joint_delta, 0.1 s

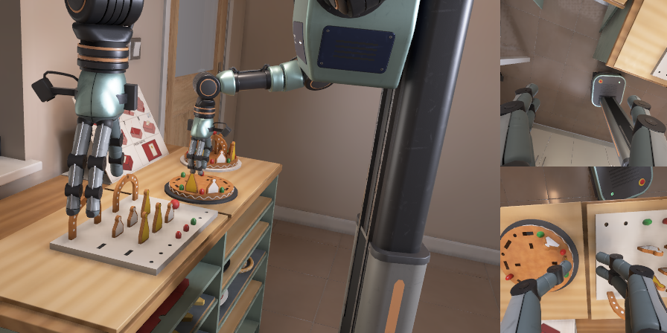R joints -22 50 109 46 -81 -59, 327 -427 139, 0 0 -100, 28 96 0, 36, tips 0 -27 145, 12 26 147, -12 26 147. L joints -33 137 127 -73 37 -47, 387 344 344, 0 0 -100, 0 -100 0, 126, tips 0 75 145, 12 -74 147, -12 -74 147. Torso joints 896. Base. Camera 207 964 573, -2 -96 -29, -100 -1 10

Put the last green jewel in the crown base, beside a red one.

R523366555383403496501t500500501i500500500m500500500 L500499500500500499500 B500500500
